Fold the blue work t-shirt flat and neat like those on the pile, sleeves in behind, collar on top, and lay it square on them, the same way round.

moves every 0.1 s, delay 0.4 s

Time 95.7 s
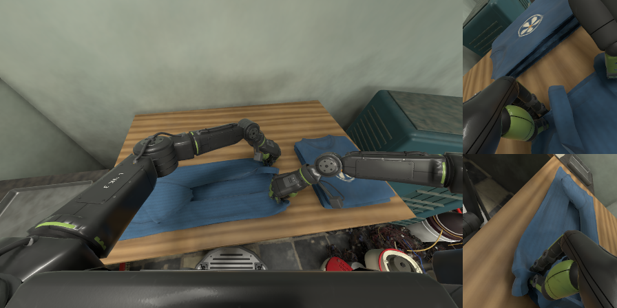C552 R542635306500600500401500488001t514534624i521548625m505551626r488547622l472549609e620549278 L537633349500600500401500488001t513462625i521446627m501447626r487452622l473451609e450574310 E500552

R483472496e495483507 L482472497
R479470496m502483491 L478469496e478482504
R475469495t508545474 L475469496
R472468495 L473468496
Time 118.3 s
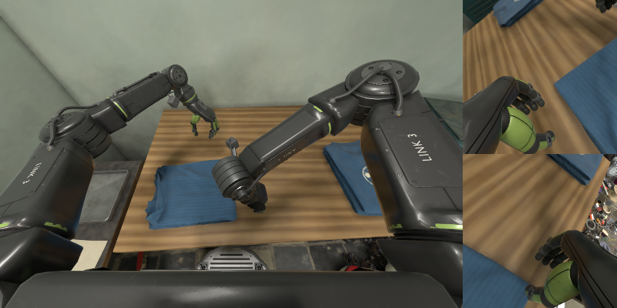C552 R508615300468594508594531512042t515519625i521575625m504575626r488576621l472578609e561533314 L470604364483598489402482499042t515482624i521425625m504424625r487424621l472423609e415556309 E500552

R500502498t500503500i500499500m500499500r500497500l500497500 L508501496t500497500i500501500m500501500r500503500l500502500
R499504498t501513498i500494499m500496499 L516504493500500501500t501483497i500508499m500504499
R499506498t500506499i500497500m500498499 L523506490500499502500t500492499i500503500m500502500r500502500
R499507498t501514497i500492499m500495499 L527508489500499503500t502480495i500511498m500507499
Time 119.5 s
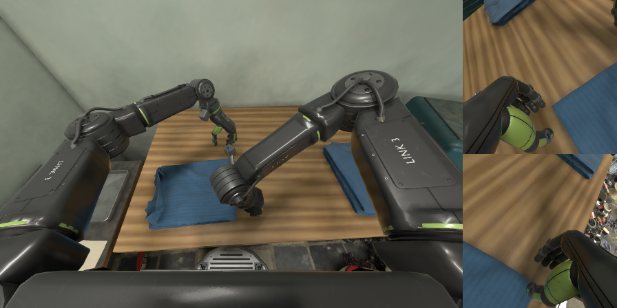C552 R506622299468595508595531511035t515522625i521572626m504572626r488573621l472575609e558538315 L490612357476596488403476496035t515478625i521428626m504427626r487427621l472424609e424558312 E500552

R497511497500501500500 L504518493
R497510497 L503517494
R497509497 L501517495
R497507498 L500514496
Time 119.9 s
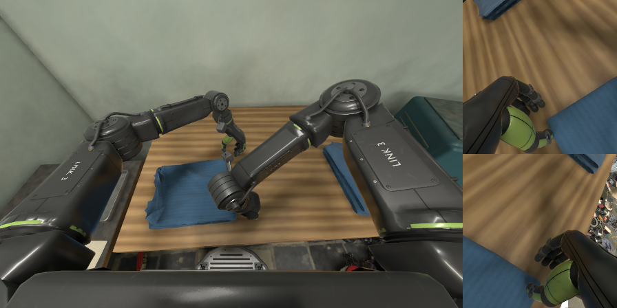C552 R504628298468594508594531511036t515521625i521573626m504573626r488573621l472575609e555542316 L497621353471595486405470493036t515479625i521427626m504427626r487427621l472424609e430561313 E500552

R498506498 L499511497
R499505498e503511500 L499509497500500500500
L499505498
R500500499 L500501499
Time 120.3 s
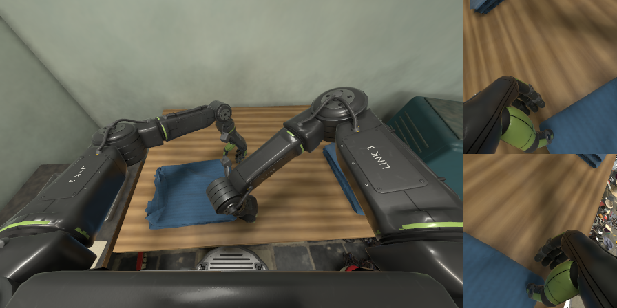C552 R503632297468595508595531511036t515521625i521573626m504573626r488573621l472575609e553546316 L498628351470594486405469493036t515479625i521427626m504427626r487427621l472424609e431565312 E500552

hold
hold
hold
hold
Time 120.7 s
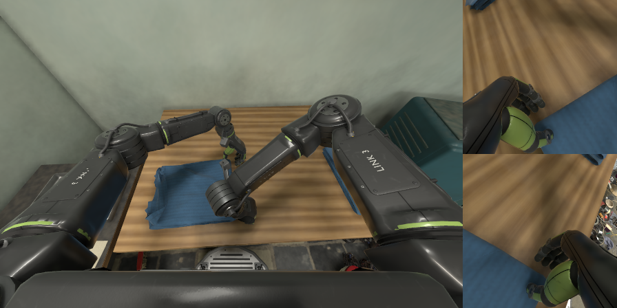C552 R503634296468595508595531510037t515521625i521573626m504573626r488573621l472575609e553550316 L498632350470594486405469493036t515479625i521427626m504427626r487427621l472424609e431568311 E500552

hold
L501498499
hold
R499499499
hold
R500499499
R500500500 L499501499
R499503500 L499504498
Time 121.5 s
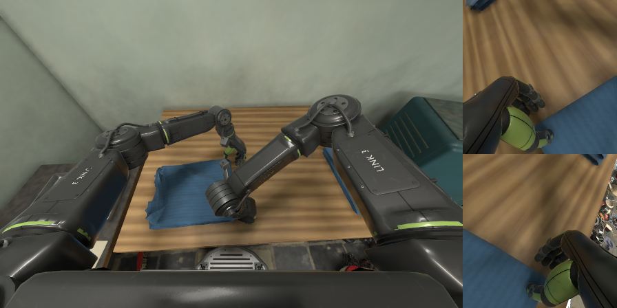C552 R503634296468595508595531511037t515521625i521573626m504573626r488573621l472575609e553550316 L498632350470594486405469493036t515479625i521427626m504427626r487427621l472424609e432568311 E500552

R498506500 L498506497
R498507501 L497507496
R498507501 L497507497
R498506500 L498507497
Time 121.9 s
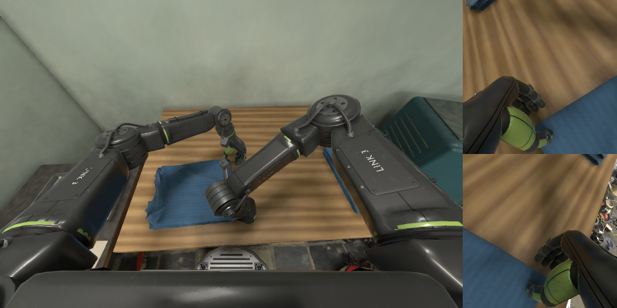C552 R502634297468595508595531511037t515521625i521573626m504573626r488573621l472575609e552550316 L498632350470594486405469493036t515479625i521427626m504427626r487427621l472424609e432568311 E500552

R498504500 L499505498
R499502500
R499501499 L500500499
R499501499 L500500498
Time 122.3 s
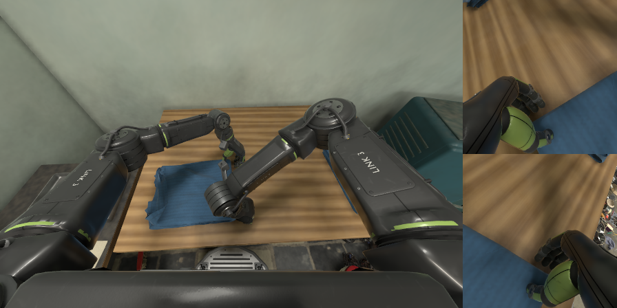C552 R501638297468595508595531511037t515521625i521573626m504573626r488573621l472575609e551552316 L497636349470594486405469493036t515479625i521427626m504427626r487427621l472424609e431570311 E500552

R500501499 L499501498
R500501499 L499501498
R500502499 L499502499
hold
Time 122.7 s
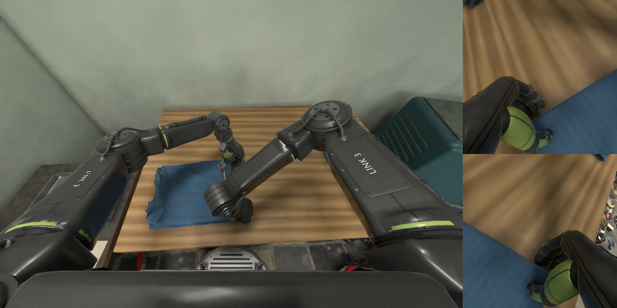C552 R501639297469595508595531511037t515521625i521573626m504573626r488573621l472575609e551553315 L497637349470594486405469493036t515479625i521427626m504427626r487427621l472424609e431571310 E500552

hold
R499500500
Lm499498501
R499501499m501502501
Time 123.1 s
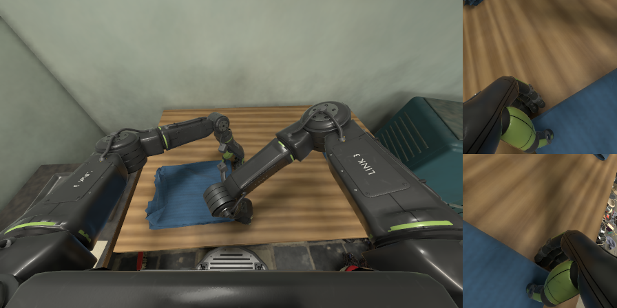C552 R501640298469595508595530511036t515521625i521573626m504572625r488573621l472575609e550554316 L497638349471595486405469493036t515479625i521427626m504428625r487427621l472424609e430571310 E500552

R499501499
L498502499
hold
Li501500500m500497501
Rm500503501
Rt500506500i500495500m500496501r500495500l500494500 Lt501494500i500506500m500504501r500505500l500506500
R498501500 L497502499
R497501500t500506500i500494500 L496502499t500494500i500506500r500505500l500506500
R497500499t500505500i500494500m499495500r500495500l500495500 L496501499t500494500i500506500m500504501r500505500l501505500
R497500499t500505500i500494500m499495500l500495500 L496500498t500495500i500506500m500504501r500505500l501505500
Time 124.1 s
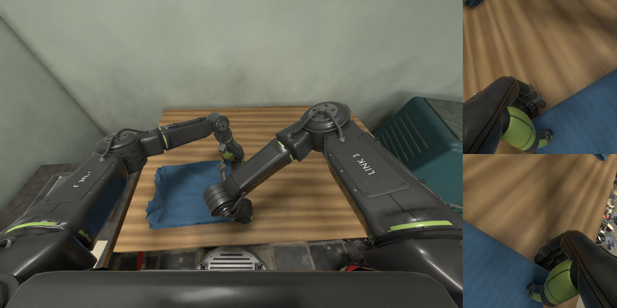C552 R500640298469595508595530511036t515521625i521572625m505572625r488573621l472575609e550554316 L497638349471595486405470493035t514479625i521428626m504428625r487427621l472425609e430571311 E500552

R497500499t500505500i500494500r500495500l500495500 L496501498t500495500i500506500m500505501r500505500l500505500
R497500499t500506500i500494500m500495500r500495500l501495500 L497501498t500494500i500506500m500505500r500505500l500505500
R497500499t500506500i500494500m500495500r500495500l501495500 L497501499t500493500i500507500m500506500r500505500l500504500
R498500499t500507499i500493499m500495500r500495500l500495500 L497501499t500493499i500507499m500506499r500505500l500505500
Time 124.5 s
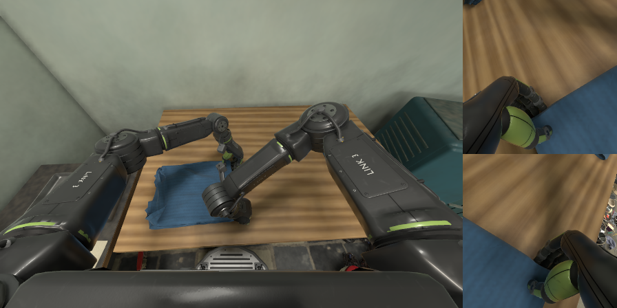C552 R500640298469595508595530511023t515528625i521565626m504565625r488566621l472568609e550554315 L496638349471595486405469493021t515472625i521436626m504435625r487434622l472432609e430571310 E500552

R498501499t500508499i500493499m500495500r500495500l500495500 L497501499t500495499i500508499m500506499r500505500l500505500
R497501499t500507499i500493499m500494500r500495500l500495500 L497501499t500497499i500508499m500506500r500505500l500505500
R497500499t500504499i500493500m500494500r500495500l500495500 L497501499r500505500l500505500
Ri500498499m500493499r500495500l500495500 L497501498i500508499m500506500r500505500l500505500
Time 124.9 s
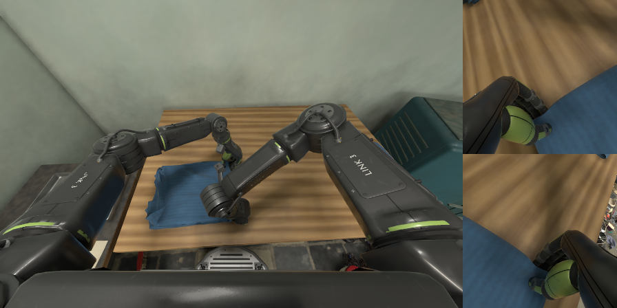C552 R498640298468595508595531511013t515531625i521559626m504560625r488561622l473561609e548554315 L494638349470595486405469493012t515469626i521441626m504441626r487440622l473438609e429571310 E500552

R499501499m501492499r500495500l500495500 Li499507498m500507499r500505500l500505500
Rm501492499r500495500l500495500 Lm500507499r500506500l500505500
Rt500507499i499496499m501497499r500494500l500496500 L499502499t501476493i498511496m501506497r500505500l500504500
R500501500t502523492i499487496m500494496 Lt504459483i498519491m501510494
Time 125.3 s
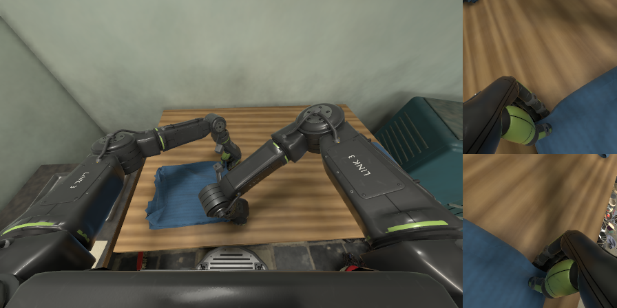C552 R497640298468594508595531511010t515531626i522556627m503556627r488555622l472555609e548555315 L493639349470594486405469493008t515470626i522447626m504446626r487446622l472444609e428572310 E500552

Rt504540482i498479491m501490493 Lt507448471i497526486m502513491
Rt507550472i498473486m501485491 L499502499t507450472
R500501499t506547473
Ri496474487 Lt507451472i497528485m504514492
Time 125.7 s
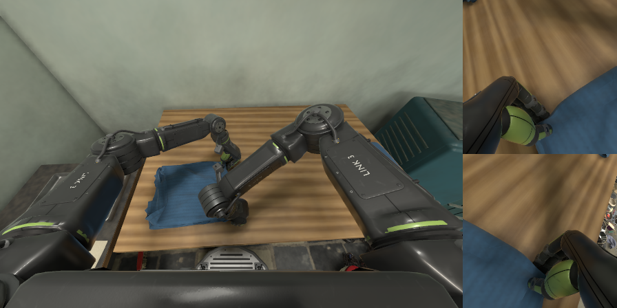C552 R497641298468594508595531511009t515530626i521556626m504553627r487549622l472550609e547555315 L493639349470594486405469493005t515470626i521450626m504449626r487452622l472450609e428572310 E500552

hold
Rt506546473
Rt506547473i497473486
Lm502515492
